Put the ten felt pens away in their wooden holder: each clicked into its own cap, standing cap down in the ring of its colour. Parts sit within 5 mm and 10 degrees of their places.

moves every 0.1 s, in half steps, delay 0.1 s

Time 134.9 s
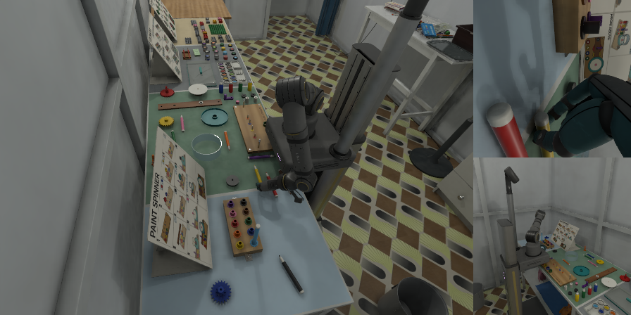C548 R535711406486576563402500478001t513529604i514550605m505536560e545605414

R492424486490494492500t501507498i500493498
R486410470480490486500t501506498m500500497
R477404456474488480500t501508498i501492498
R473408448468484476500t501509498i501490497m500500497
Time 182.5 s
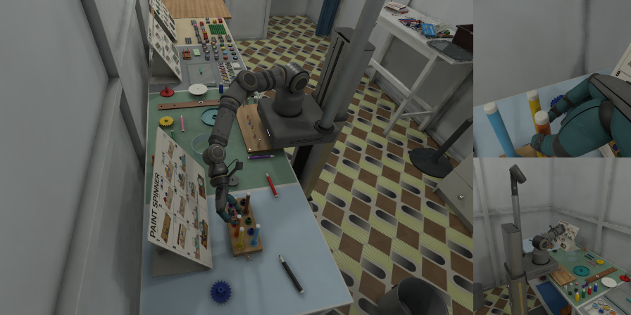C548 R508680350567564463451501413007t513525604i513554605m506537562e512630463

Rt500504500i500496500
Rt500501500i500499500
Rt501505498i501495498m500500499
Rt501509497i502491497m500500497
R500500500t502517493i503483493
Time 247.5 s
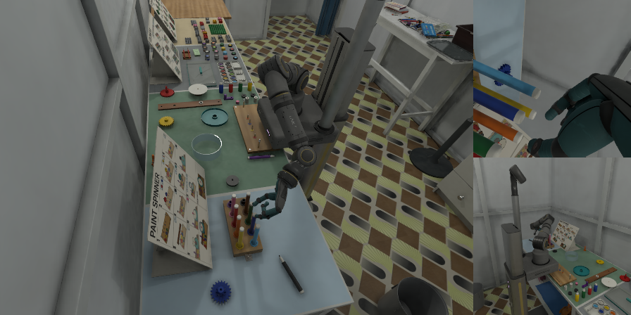C548 R522668352415551491512501401016t513519604i513559605m506536562e535608450

R498474502
hold
hold
hold
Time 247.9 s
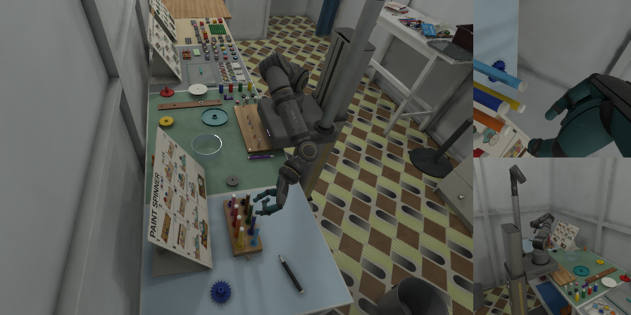C548 R522664352415551491511501401016t513519604i513559605m506536562e536606451

hold
B497505500
B493514500
B487525500
B482534500
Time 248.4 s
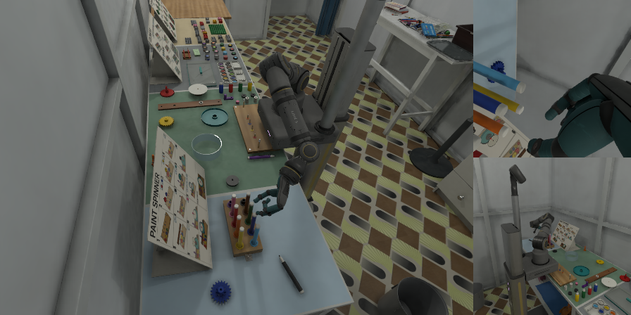C548 R523663351415551491511501401016t513519604i513559605m506536562e537606449

B476543500
B472551501
B469557501
B468561500
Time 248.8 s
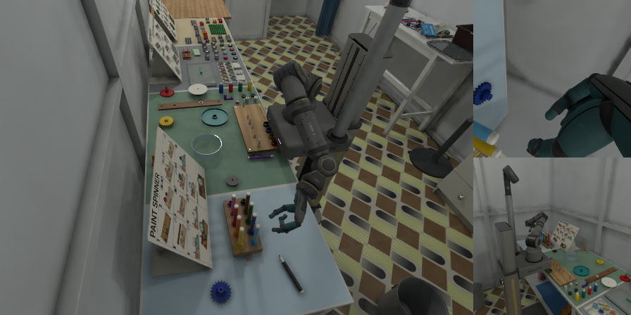C548 R535664336415551491511501401016t513519604i513559605m506536562e549606435

B467563500
B466564500
B466562501
B468559500
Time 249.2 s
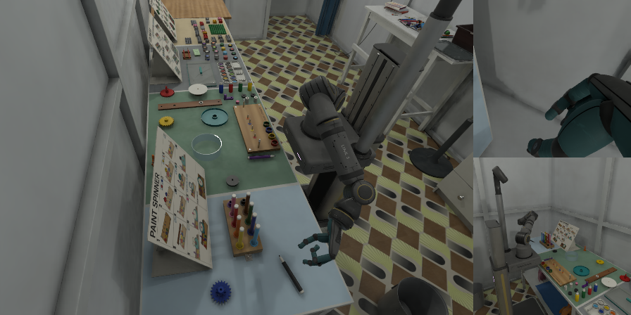C548 R553664314415551491511501401016t513519604i513559605m506536562e567606413

B471554500
B475548500
B479539501
B484530500
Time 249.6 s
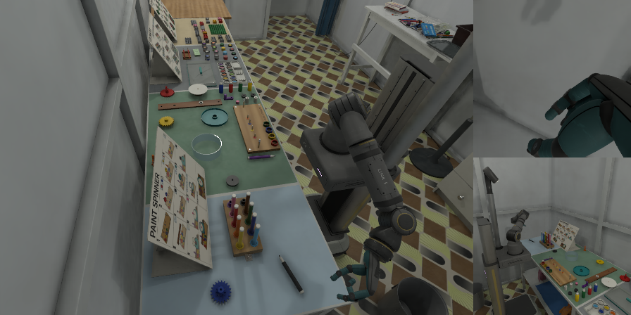C548 R569664294414551491511501401016t513519604i513559605m506536562e583606394

B489520500
R496498504
hold
hold
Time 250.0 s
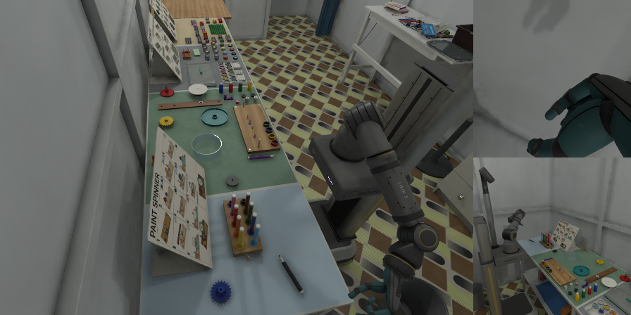C548 R576664286414551491511501401016t513519604i513559605m506536562e589606386

hold
hold
hold
hold
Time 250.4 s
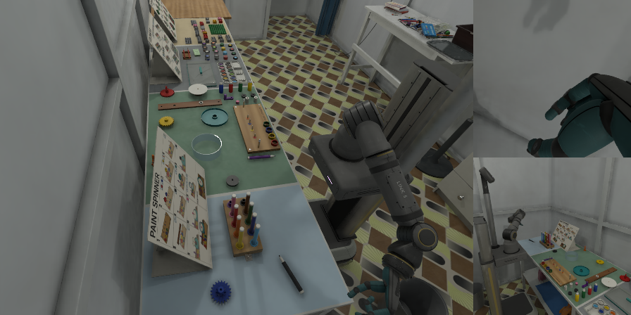C548 R575664287414551491511501401016t513519604i513559605m506536562e589606386

R496472504498504498500
R494446508498510496500
R486424514496522492500
R482426520494532488500
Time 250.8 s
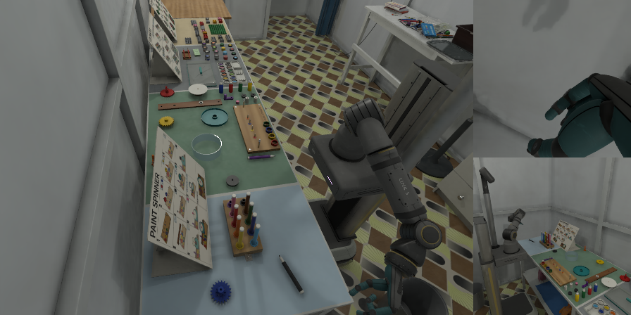C548 R575659288415552493508500400016t513519604i513559605m506536562e589605387

R476444522492540484500
R474468524490542484500
R474492526490544482500
R474508526490544482500
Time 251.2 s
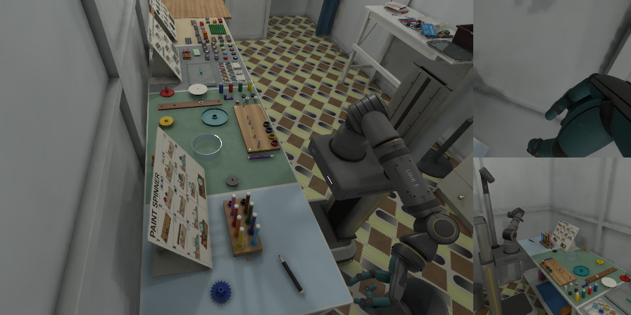C548 R571650292420559509486496401016t513519604i513559605m506536562e591602388

R474520526490544482500
R472530526490544484500e496528480
R472538528490544484500e494532480
R472546528490546484500
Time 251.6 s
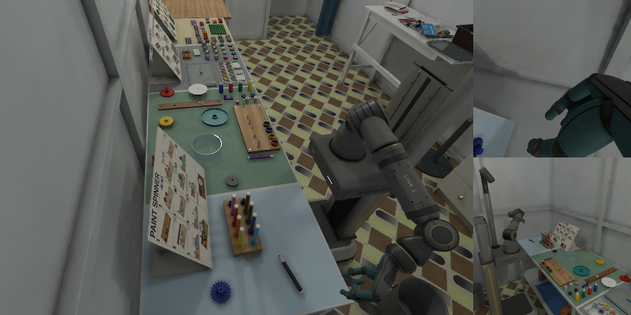C548 R567654296431568524461493408016t513519604i513559605m506536562e592605385

R472552528490544482500
R472556528490544482500
R472562528490544482500
R472568528490544484500
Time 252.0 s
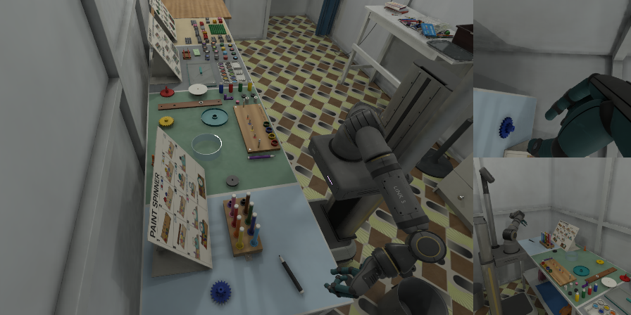C548 R563663301446576536438493422016t513519604i513559605m506536562e591610382

R472578528490544484500
R472588528490544482500
R472598528490542482500e484560484
R474606526492538484500e486566484
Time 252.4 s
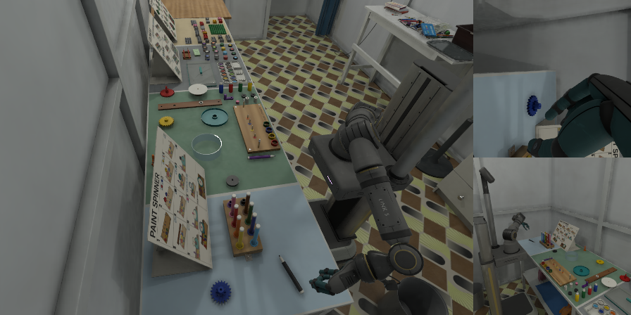C548 R559677306465583543419496441016t513519604i513559605m506536562e589617379

R480600520494528490500e490562486
R486588514496518494500
R494568508
R496552504498504498500
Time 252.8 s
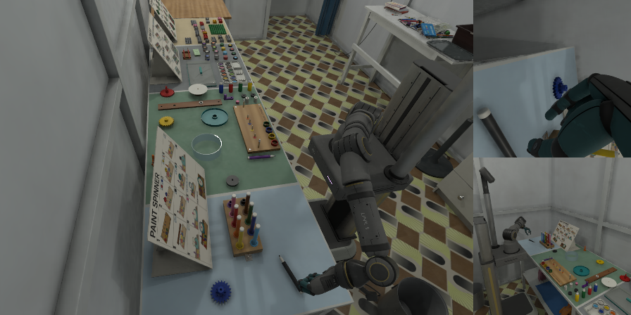C548 R557694309477586545411500455016t513519604i513559605m506536562e587627377

R498530502
R498514502
hold
hold
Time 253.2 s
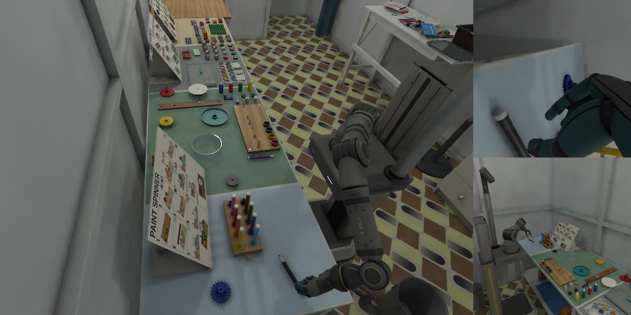C548 R557699309478587545410500456016t513519604i513559605m506536562e588631376

hold
R496508512t500503500i500497500
R492518520t500504499i500496499
R490530524t500502500i500498500
R492536520500498498500t500503499i500497499
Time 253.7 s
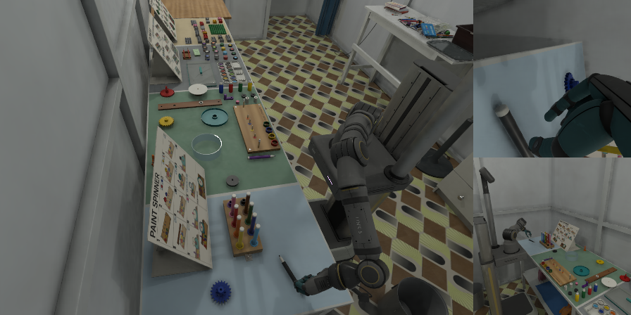C548 R556701311478587545410500456012t513522604i513557605m506536562e587631377

R494544514t500507499i501493499m500500498
R496548508t500503500i500498500m499500500
R498542504500500500500t500502501i500498501
R500530502t499501501i499498501m500500501
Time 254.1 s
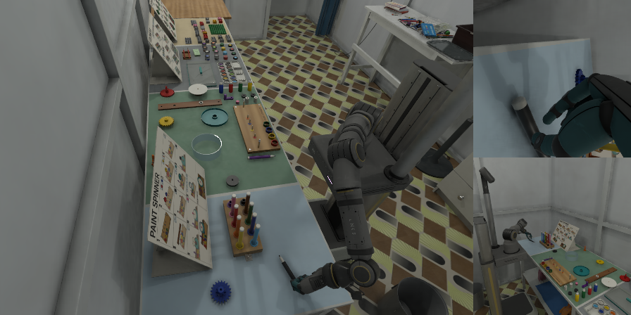C548 R555708313478587545411500455006t513526604i513553605m505536562e585633378

R500516500t500503500i500496500
Rt500504500i501494500
Rt500503500
Rt500504499i500496499
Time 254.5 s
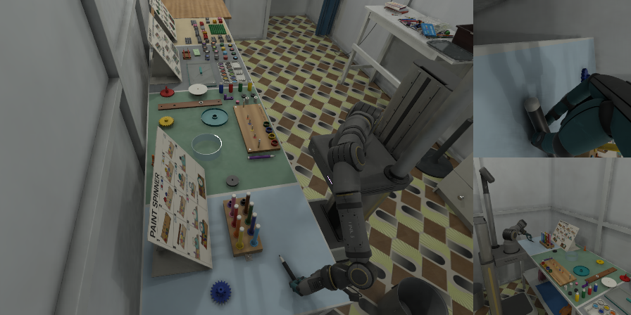C548 R555711313478587545410500456004t513527605i513550606m505536562e586635377

Rt501509497i501492496m500500498
Rt501512496i502488495m500500497
hold
Rt501512496i502488496m500500497
R500492504m500500497
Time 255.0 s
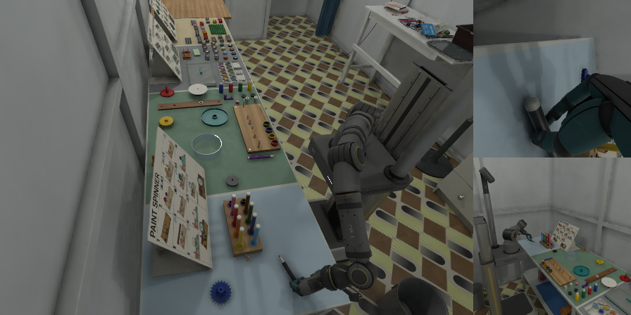C548 R555711313478587545410500455002t513528604i513550605m505536560e586635377

R500476504
R496452510496500498500t501509497i502489496m500500497e480464518
R492428520490502496500t501505499i501493498e464442536
R484414534480502494500t501504499i501495499m500500498e449420558
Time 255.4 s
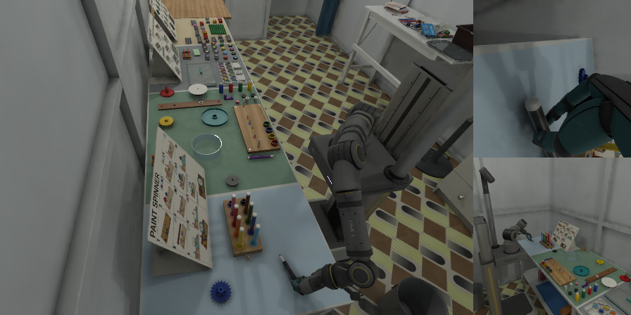C548 R555708313478587545411500455002t513528604i513549605m506537557e585633378

R478408552472504490500t501506498i501494498m500501499e441402585
R475412566464504486500t501508498i501493498m500501499e441396609
R471416580460506484500i501491497m500501499e449398626
R469422586456506482500t501510497m500500498e461404638
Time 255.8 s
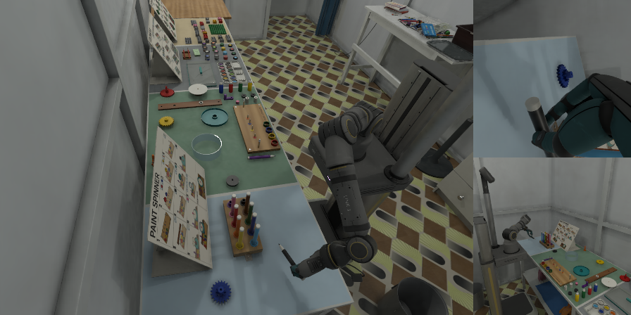C548 R552694320483593532410498457003t513528604i513549605m506537555e576618390

R469428588454508482500t501511496i502489496e477412644
R469434588454508482500t501512496i502488496m500500499e491424646
R469440586454506482500
R469442586456506482500
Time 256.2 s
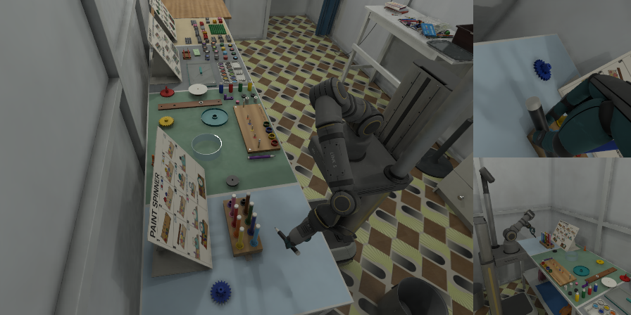C548 R548682333492599506408495461002t513528604i513549605m506537553e571603414

R469446584456506482500
R471450582456506482500e533468632
R471454582456506484500e535484628
R471456582456506484500
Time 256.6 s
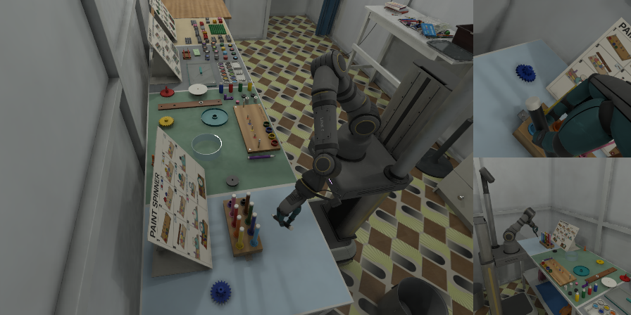C548 R543673346502598481406495465002t513528604i513549605m506538553e575594436

R469458584456506484500
R469460584456506482500
R469460586454506482500
R469462582456504482500
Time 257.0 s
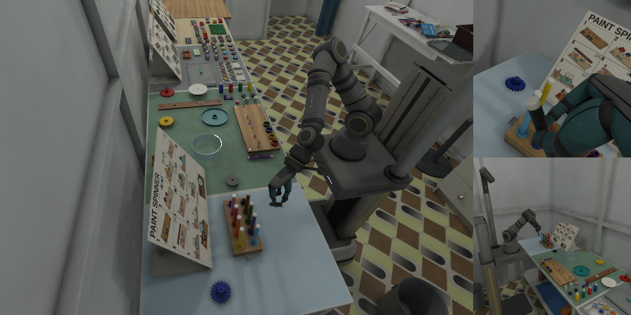C548 R538666359509589456405495470002t513528604i513549605m506538553e581595457

R471466578458504484500
R473470572460504486500
R473474568462506488500t501508498i502492497
R473476568462506488500t500504499i501495498
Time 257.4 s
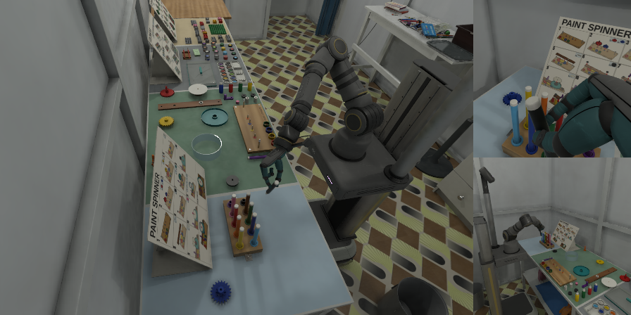C548 R534660371516575435404497473002t513528604i513549605m506538553e589601474

R473480570462506486500m500500501
R477490564464504486500m500500502
R482504550472502488500t501505499
R488512530482502494500
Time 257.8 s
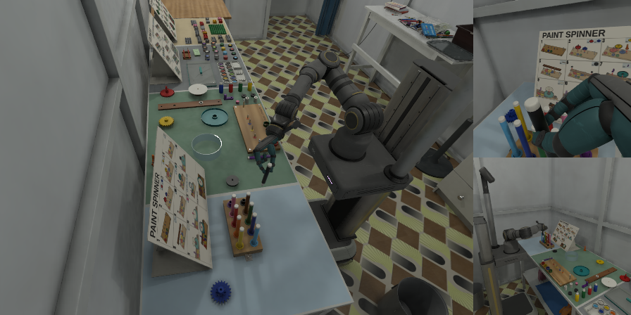C548 R530655382518557420403499477003t513528604i513550605m506538554e594623489

R494510514
R496504506
hold
hold
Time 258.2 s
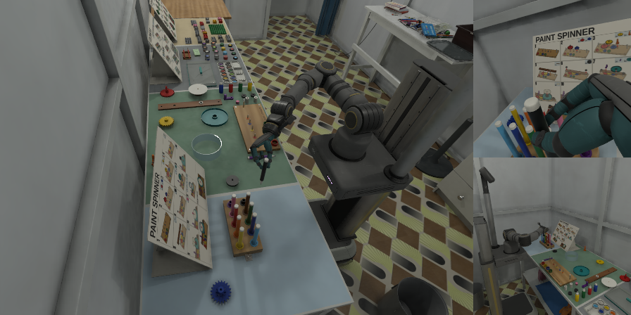C548 R528656386518550415402499478003t513527605i513550605m506538555e596633492

hold
hold
hold
R500500498
R500502498
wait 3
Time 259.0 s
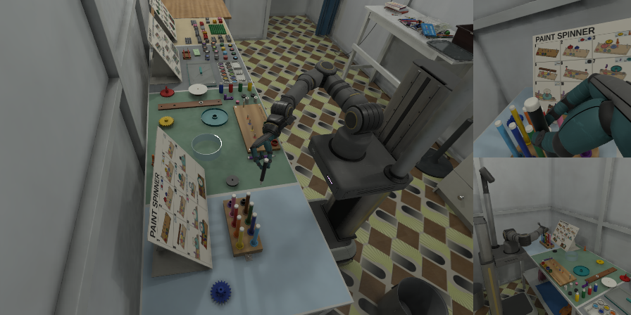C548 R528657386518550416402499478003t513527605i513550605m506538555e596632492

B501500500
B509501500
B523501500
B535502500
B536501500
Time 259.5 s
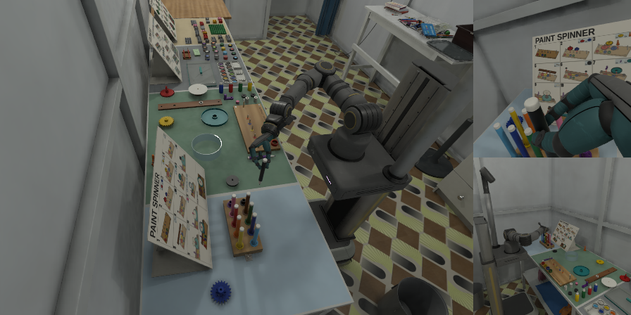C548 R526656385518550415402499478003t513527605i513550605m506538555e592632491

B524501500
hold
hold
R506496500
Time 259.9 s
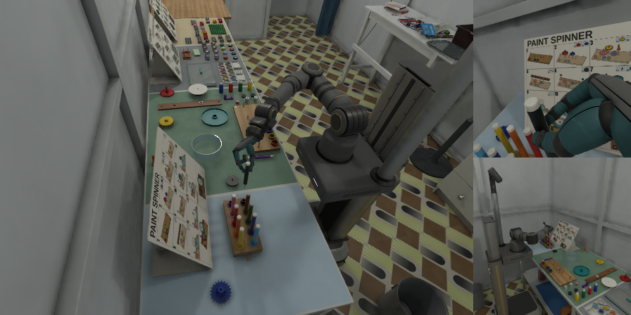C548 R514657382519550416402500478003t513527605i513550605m506538555e582632489

hold
hold
hold
hold
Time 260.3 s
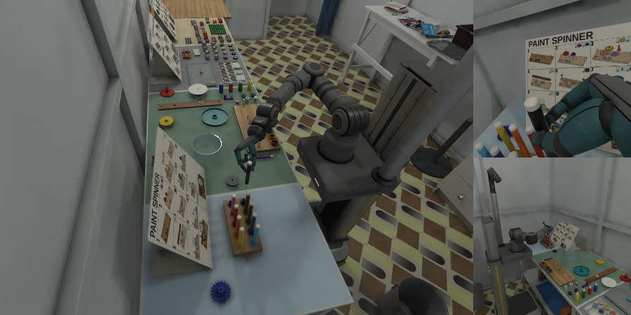C548 R515657382518550416402499478003t513527605i513550605m506538555e583632489

R498516502504500498500
R498534502506500496500
R498554502508500496500
R498566502508500496500
R500576502508500496500
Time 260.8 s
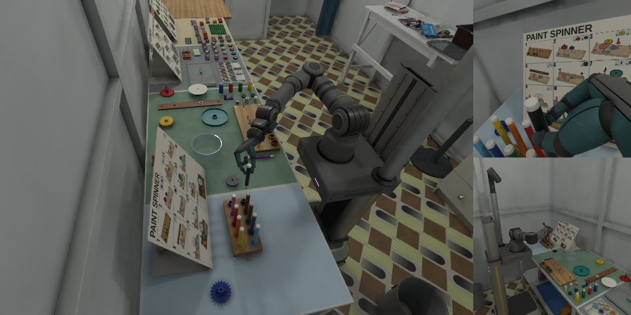C548 R515661383519552417402501478003t513527605i513550605m506538555e582632488

R500580502t501506498e484512492
R500570500504500498500t501507498e488516498
R500554500t501509497i501493498e492516500
R500530500t501509497i501491497m500500499e492506496
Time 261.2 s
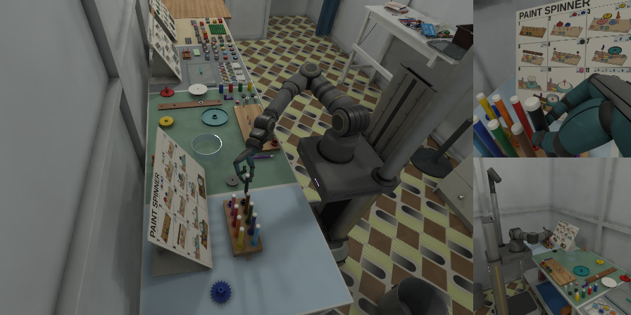C548 R515674383520554419402504478003t513528604i513550605m506538555e580633488

Rt501508498i501492498m500500498
Rt501505499i501494499m500500499
hold
Rm500500501
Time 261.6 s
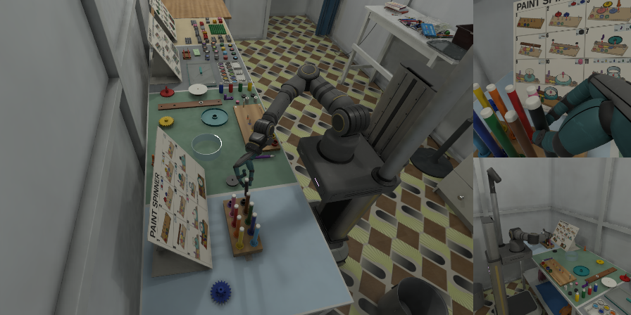C548 R515678383520555419402504478003t513528604i513550606m506538553e579634487

Rm500500502
R500494500
R500482500
R500478500
R498482500
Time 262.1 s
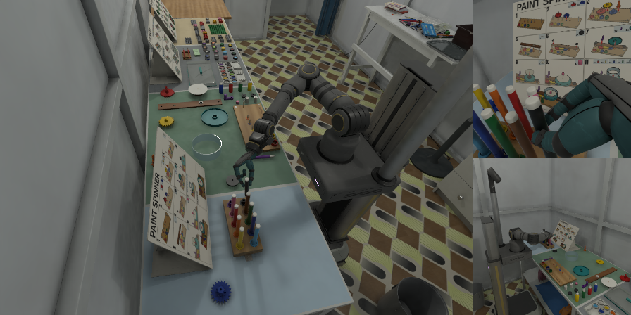C548 R515677383520555419402504479003t514528604i513550606m506538555e579633487

hold
hold
hold
R500502500496500506500
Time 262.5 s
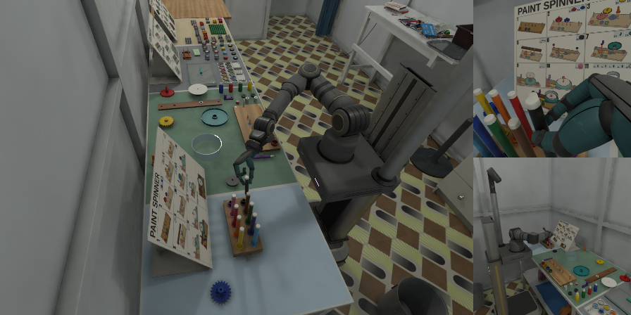C548 R515675383520555419402504479003t514528604i513550606m506538555e579633487

R498506500492500510500
R498510500490500512500
R498514500490500510500
R500522500494500508500
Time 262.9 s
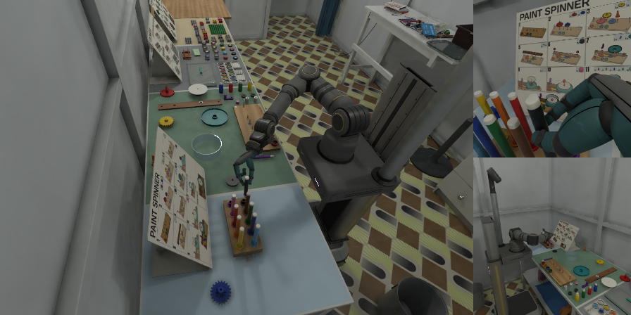C548 R515676383518553417402498478003t514528604i513550606m506538555e580635488

R500528500
R500522500
hold
hold
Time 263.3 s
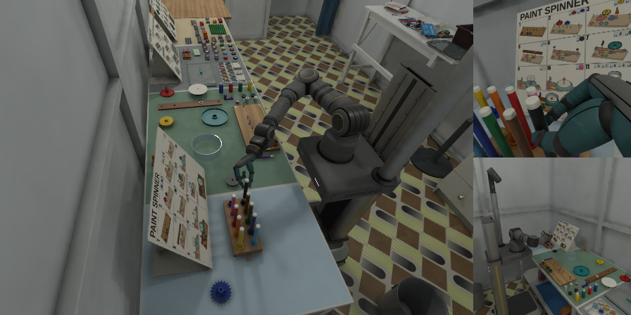C548 R515680383516551416402495478003t514528604i513550606m506538555e580639488

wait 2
Rt500505499
R498506500t500509497i501490496
R498514500t500514495i502486494m500500499
R496522500502500500500m500500498
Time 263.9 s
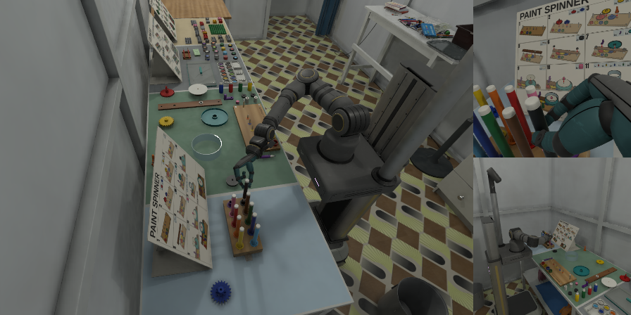C548 R515680383516551416402495478003t513528604i513549605m506538555e580639488

R498524500t501515495i502486495
R498520500
R500518500
R500514500
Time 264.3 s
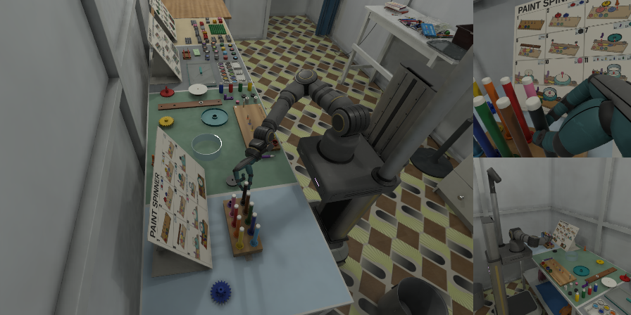C548 R515684383516552416402495478002t513528604i513549605m506538554e579640488

R498514500
R498514500t501517494i503483493m500500499
R498516500t501520492i504480491
R500518500t500523490i504477489
